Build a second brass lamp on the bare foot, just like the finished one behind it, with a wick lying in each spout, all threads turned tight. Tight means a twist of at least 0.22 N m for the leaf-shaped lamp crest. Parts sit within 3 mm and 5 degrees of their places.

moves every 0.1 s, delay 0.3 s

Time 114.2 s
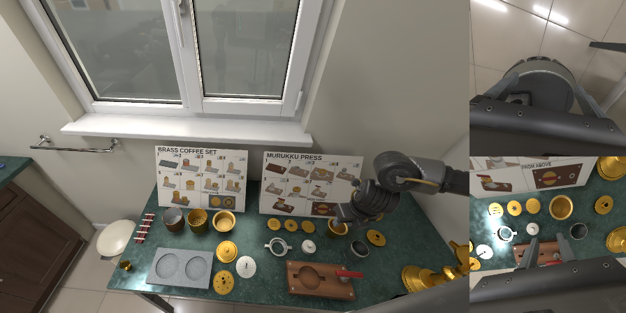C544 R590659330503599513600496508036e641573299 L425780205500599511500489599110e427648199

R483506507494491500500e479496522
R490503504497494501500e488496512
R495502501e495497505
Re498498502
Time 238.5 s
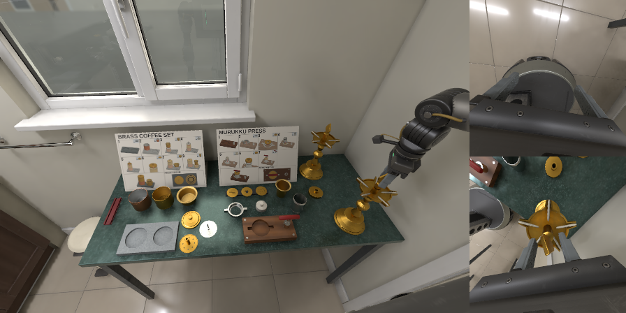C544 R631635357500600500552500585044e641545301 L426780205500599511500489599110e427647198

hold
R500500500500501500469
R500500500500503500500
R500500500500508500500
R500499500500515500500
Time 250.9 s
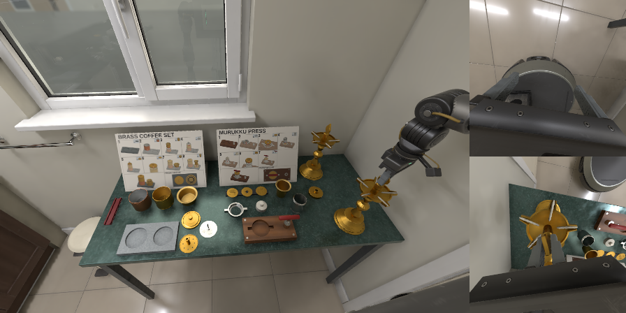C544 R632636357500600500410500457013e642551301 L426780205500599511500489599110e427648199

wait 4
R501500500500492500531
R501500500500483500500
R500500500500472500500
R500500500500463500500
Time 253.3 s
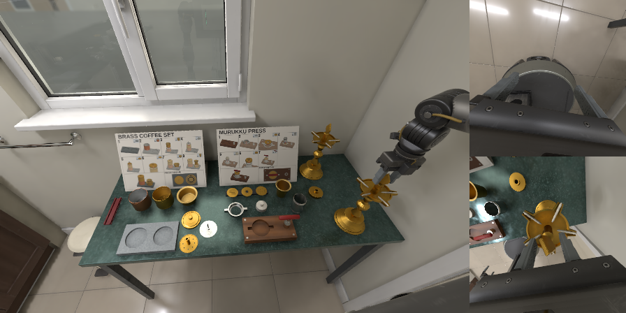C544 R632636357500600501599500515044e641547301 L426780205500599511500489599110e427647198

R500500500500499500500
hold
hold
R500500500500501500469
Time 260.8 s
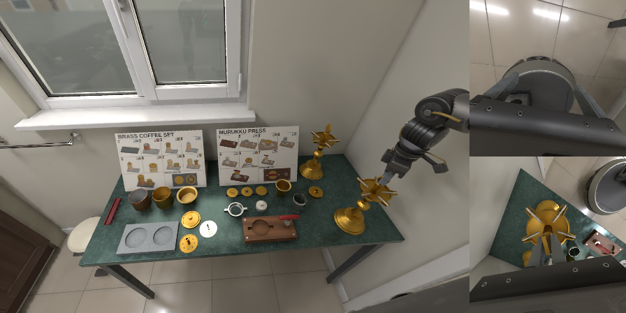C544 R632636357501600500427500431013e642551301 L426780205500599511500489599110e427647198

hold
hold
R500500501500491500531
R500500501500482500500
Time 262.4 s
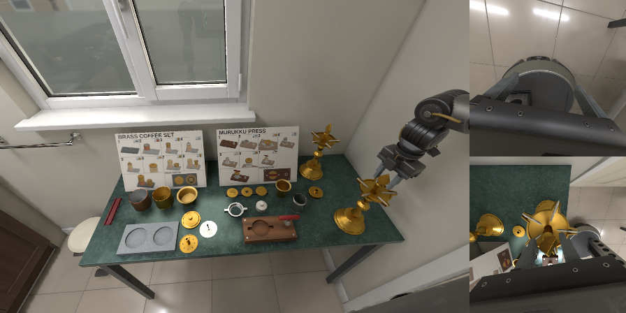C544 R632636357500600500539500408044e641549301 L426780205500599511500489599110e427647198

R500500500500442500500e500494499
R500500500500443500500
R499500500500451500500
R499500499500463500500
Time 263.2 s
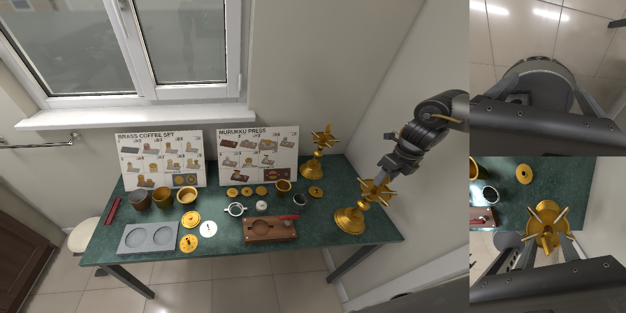C544 R631636357500600500594500534044e641546301 L426780205500599511500489599110e427647198

hold
hold
R500500500500501500469
R500500500500503500500
R500500500500508500500
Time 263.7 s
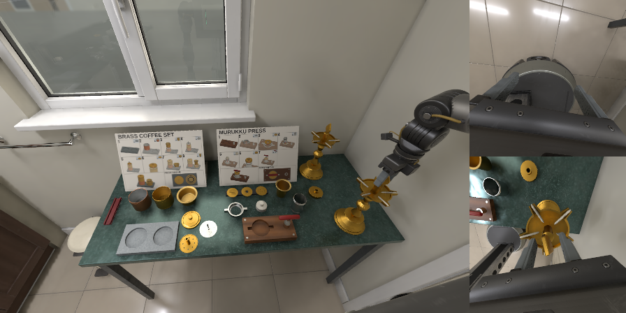C544 R632636357500600500592500540044e641546301 L426780205500599511500489599110e427647198

R500500500500515500500
R500500500500526500500
R500499500500537500500
R500499500500547500497e500500500
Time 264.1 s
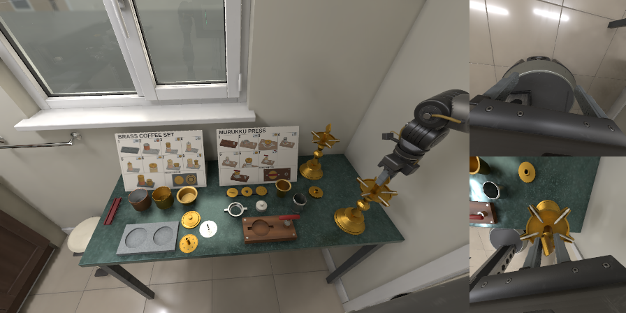C544 R631636357500600500596500529014e641547301 L426780205500599511500489599110e427647198

R500500500500555500500
R500500500500558500500
R500500500500559500500
R500500500500558500500
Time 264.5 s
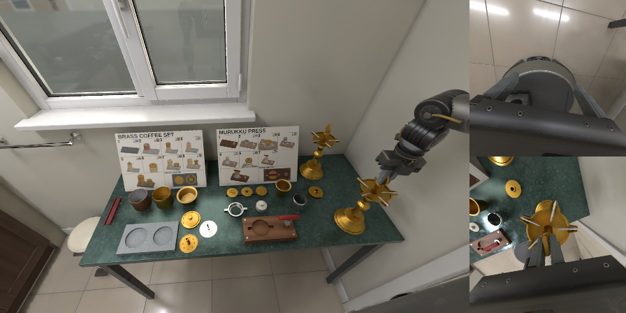C544 R631636357500600500598500478011e641547301 L426780205500599511500489599110e427647198

R500500500500558500500e500501500
R500500500500559500503
R500499500500559500500
R500499500500559500500
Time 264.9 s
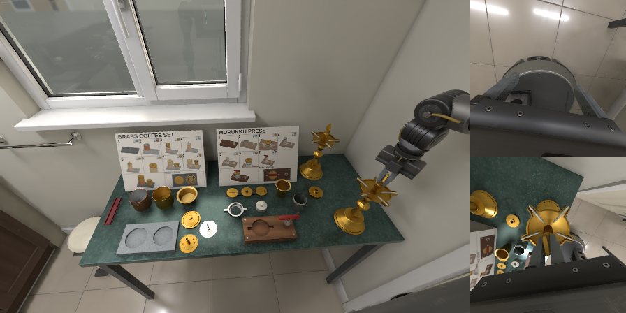C544 R632636357500600500550500413011e641549301 L426780205500599511500489599110e427647198

R500500500500559500500
R500500500500559500497e500502500
R500500500500557500500
R500500500500548500508
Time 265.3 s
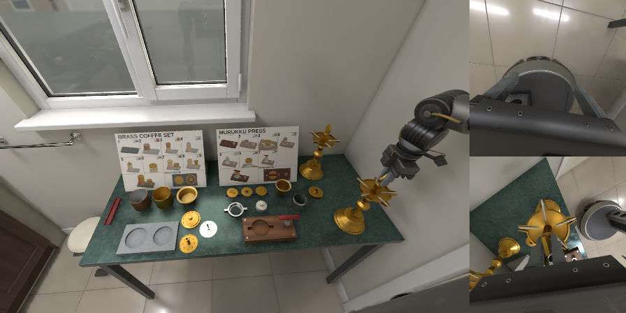C544 R632636357500600500470500405015e641550301 L426780205500599511500489599110e427647198

R500500500500536500500
R500500500500521500500
hold
hold
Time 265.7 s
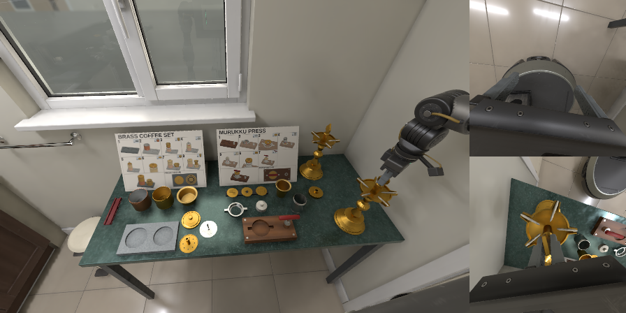C544 R632636357500600500414500449012e642551301 L426780205500599511500489599110e427647198

hold
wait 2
R500500500500492500531
R500500500500483500500
R500500500500472500500e498495501
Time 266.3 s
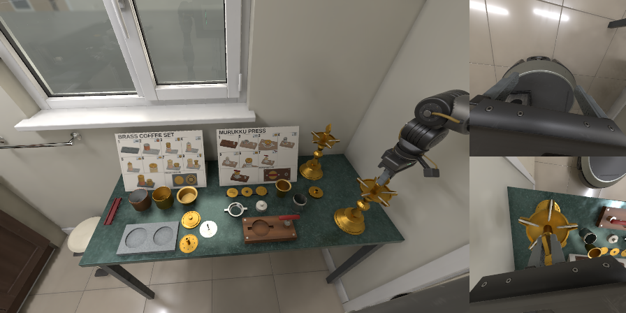C544 R632636357500600500408500460013e642552301 L426780205500599511500489599110e427647198

R500500500500463500500
R500499500500453500500
R500499499500446500500
R500500500500442500500
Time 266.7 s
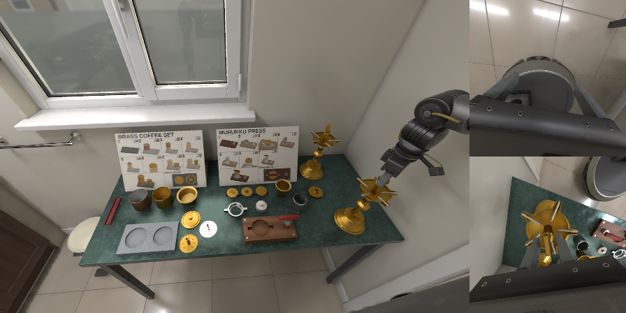C544 R631636357500600500423500436038e641551301 L426780205500599511500489599110e427647198

R500500500500442500500
R500500500500441500500e499496501
R500500500500441500500
R500500500500441500500
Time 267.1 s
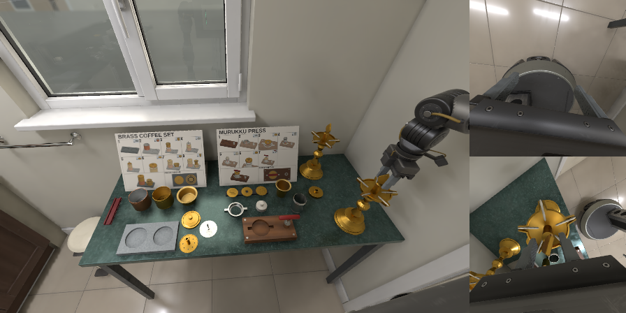C544 R632636357500600500488500401044e641550301 L426780205500599511500489599110e427647197

R500500500500441500500
R500499500501442500500e499494500
R499500500500442500500
R499499500500442500500
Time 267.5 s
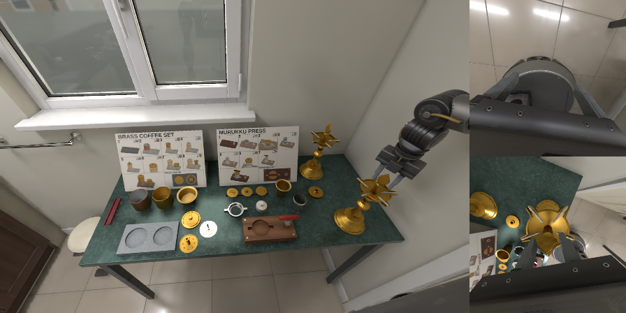C544 R632636357500600500566500424044e641549301 L426780205500599511500489599110e427647198

R499500500500443500500
R500500500500452500500
R500500500500463500500
R500500500500479500500
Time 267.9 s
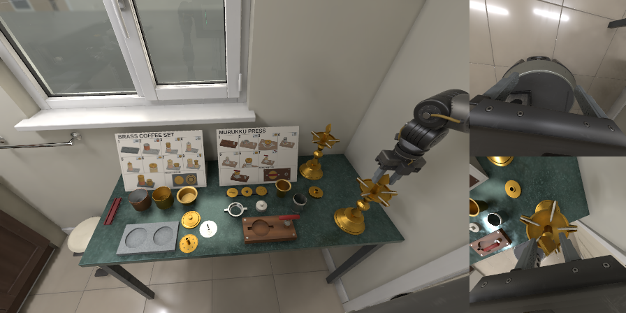C544 R632636358500600500600500497044e641547301 L426780205500599511500489599110e427647198

hold
hold
hold
R500499500500501500469
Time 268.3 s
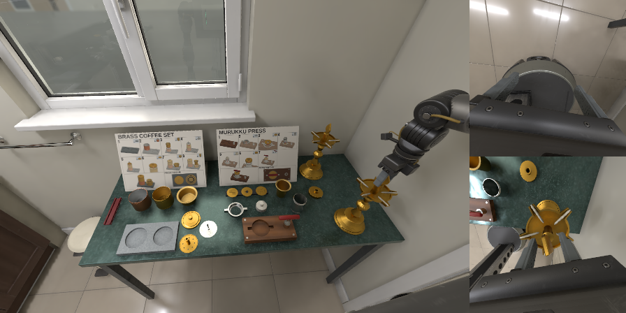C544 R631636358500600500592500540044e641547301 L426780205500599511500489599110e427647198

R500499500500503500500
R500500500500508500500
R500500499500514500500
R500500500500524500500e500500500
R500500500500533500500
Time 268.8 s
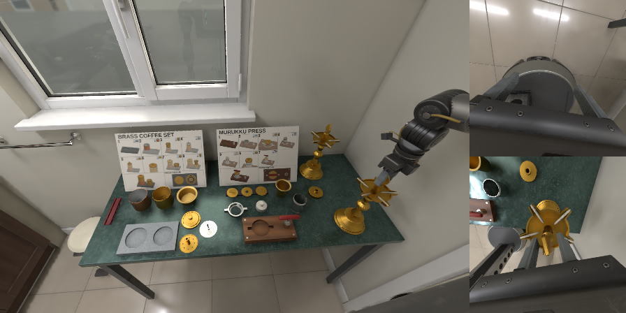C544 R632636358500600500593500537030e641547301 L426780205500599511500489599110e427647198

R500500500500543500500
R500500500500549500500
R500500500500553500500e501501499
R500500500500554500500
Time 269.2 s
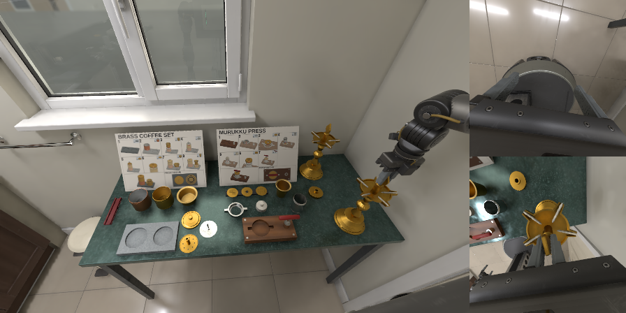C544 R632636358500600500600500501013e641547301 L426780205500599511500489599110e427647198

R500500500500554500500
R500500500500553500500
R500500500500554499500
R500500500500554500500e500501500
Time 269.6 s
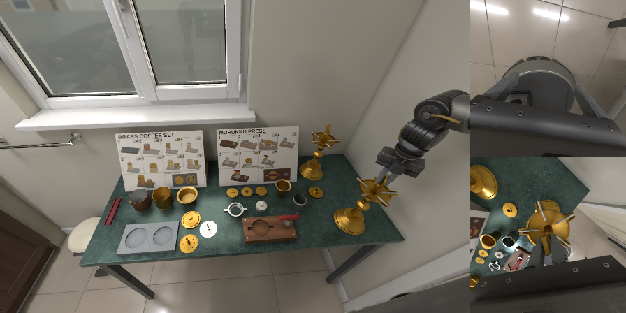C544 R632637357500600500574500433013e641548301 L426780205500599511500489599110e427648199

R500500500500553500500
R500500500500552500500
R500500500500545500500
R500500500500534500500
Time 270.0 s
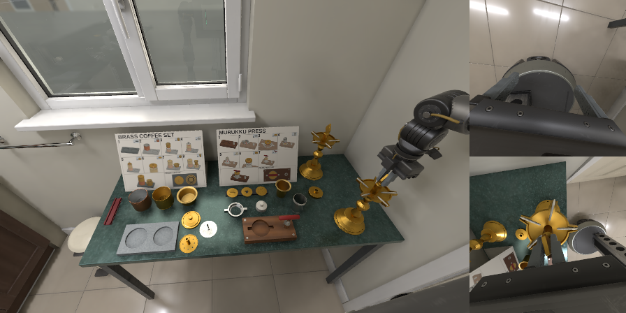C544 R632637357500600500508500400013e641550301 L426780205500599511500489599110e427648199

R500499500500519500500
hold
R500500500500501500500
hold
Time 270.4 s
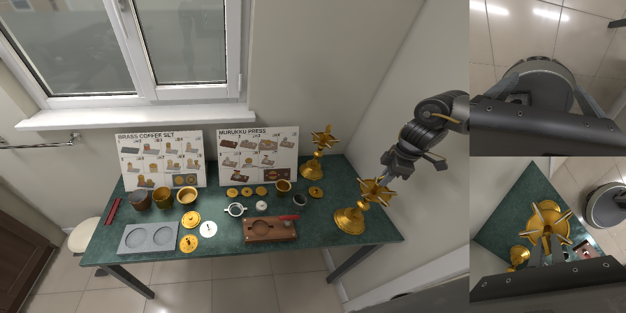C544 R632637357500600500453500412013e642551301 L426780205500599511500489599110e427648199

R500500500
R500500500500500500493
R500500500500500500493
R500500500500500500494
hold
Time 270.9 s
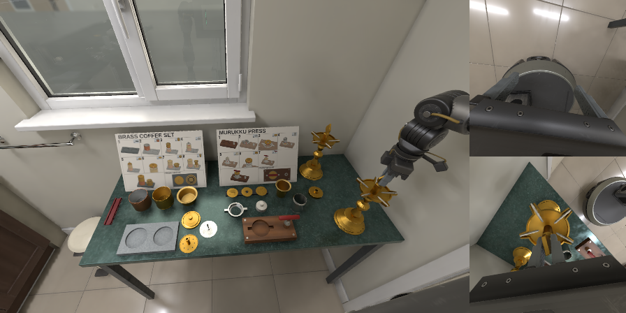C544 R632637357500600500451500413013e642551301 L426780205500599511500489599110e427648199

R500500500500502500500
R500500500500507500500
R500500500500513500500
R500500500500518500500
R500500500500523500500
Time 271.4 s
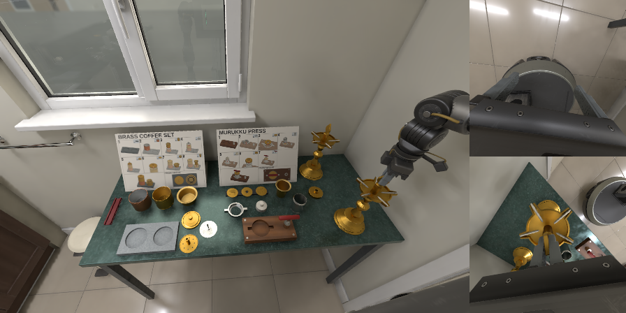C544 R632637357500600500450500413008e642551301 L426780205500599511500489599110e427648199

R500500500500528500500e499498500
R500500500500531500500
R500500500500532500500
R500500500500532500500
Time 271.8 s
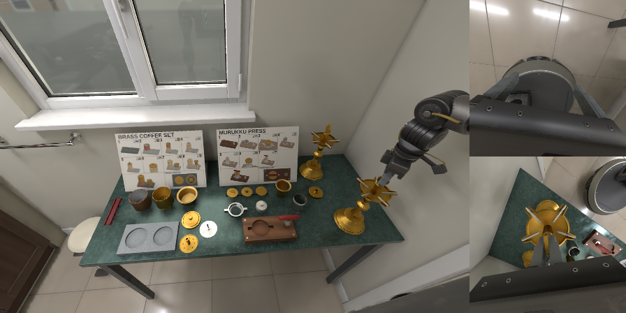C544 R632637357500600500431500428008e642552301 L426780205500599511500489599110e427648199

R500500500500533500500e500498500
R500500500500529500500
R500500500500524500500
R500500500500517500500
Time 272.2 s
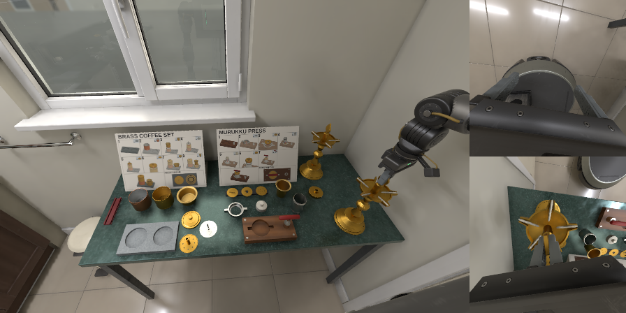C544 R632636357500600500405500469008e641551301 L426780205500599511500489599110e427647198

hold
hold
hold
R500500500500502500536
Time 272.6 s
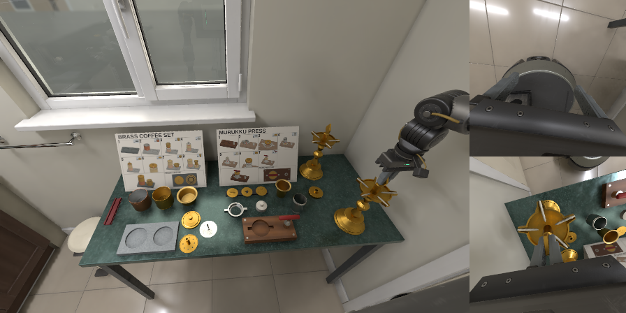C544 R631637357500600500400500496008e641551301 L426780205500599511500489599110e427648199

hold
hold
hold
R500499500500500500500
hold
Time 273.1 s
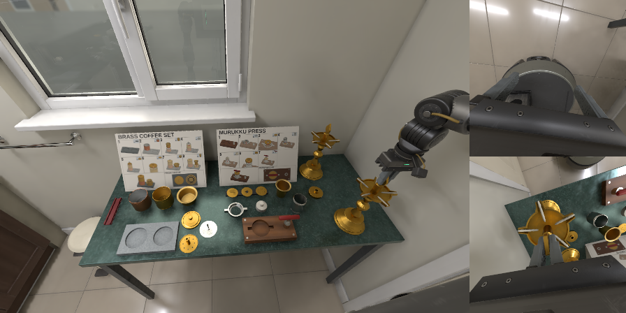C544 R632637357500600500400500499016e641551301 L426780205500599511500489599110e427648199

R500492500
R500480500e500487498
R499469504e497479501
R498463511e491476509
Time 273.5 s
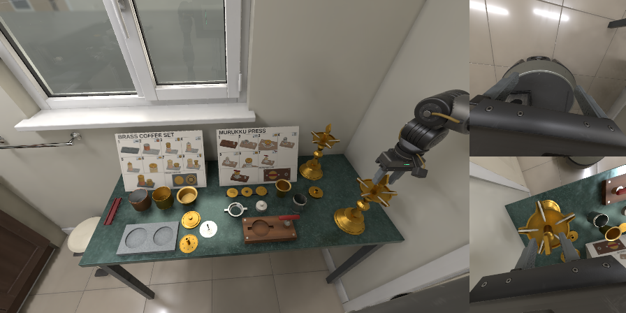C544 R632636357500600500400500499044e641551301 L426780205500599511500489599110e427648199

R496465516499496499500e485476516
R493472517497488498500e480476521
R491481512495480497500e479479521
R490487503494475497500e481480517
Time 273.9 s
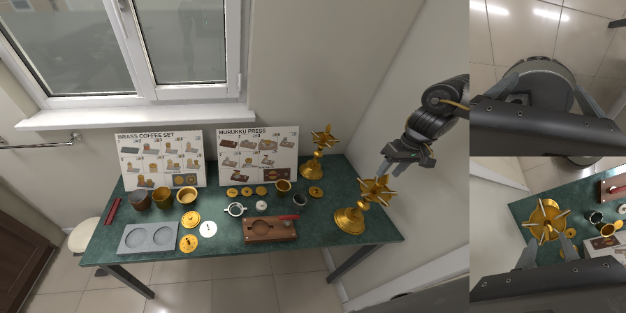C544 R631626359500600500400500499044e640544302 L425780205500599511500489599110e427647198

R490491495493473497500e485483511
R490492491494473497500e488485508
R490492491494473497500e489485506
R490493492494473496500e490485505
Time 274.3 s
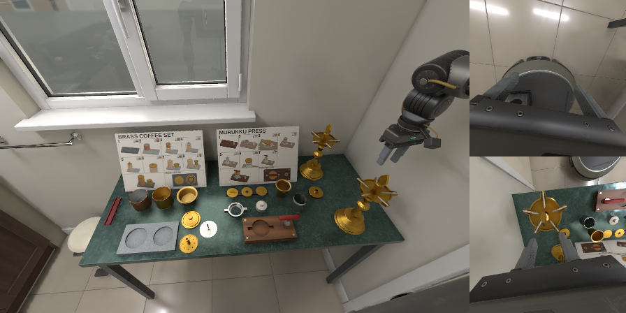C544 R628617364504600494403502475044e633535309 L426780205500599511500489599110e427647198

R490493493494473496500e490486505
R490493494495473495500e491487503
R490493493496473495500e492487502
R490492492496473495500e493488501
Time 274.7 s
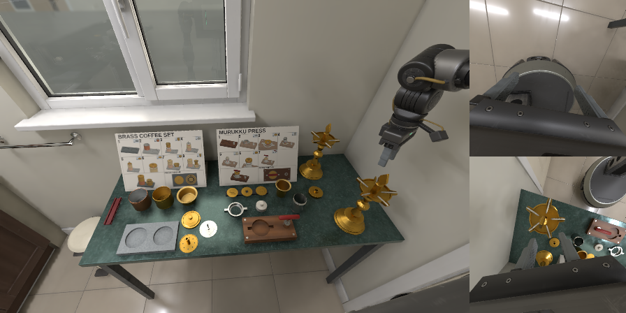C544 R624613360513598488423503437044e627528312 L426780205500599511500489599110e427648199

R491492493496473494500e493488501
R491493494497473493500e494489500
R491493495498473493500e495489499
R490493495498473494500e496489498
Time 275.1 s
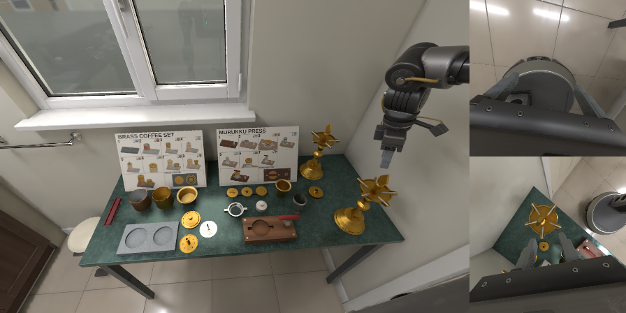C544 R620611358523597489448503414044e625524312 L426780205500599511500489599110e427647198

R490492495498474494500
R491493495498475494500
R492494496498478494500
R494496497499484496500
